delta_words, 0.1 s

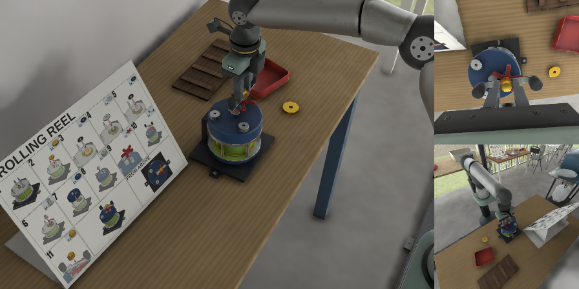R 64 875 981, 0 100 0, 56 0 83, 23. Camera 1056, 0 74 68, 100 -1 0

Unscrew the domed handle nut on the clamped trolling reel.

R right 0 tipaway 0 open 15
